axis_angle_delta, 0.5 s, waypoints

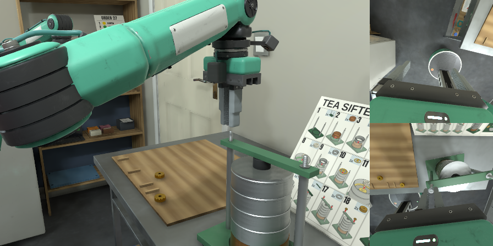R 540 -538 264, 1 0 -100, 8 -100 0, 14. L 390 308 275, 0 0 -100, 0 -100 0, 110. Base. Camera 164 -1005 419, 49 83 -26, 86 -51 -2

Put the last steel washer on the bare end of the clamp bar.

right position: 0.2 0.0 -1.4; gripper: 0.0
left position: 0.0 0.0 0.0; rotation: -1.00 0.00 0.06 0.1
base: 0.0 0.0 0.0
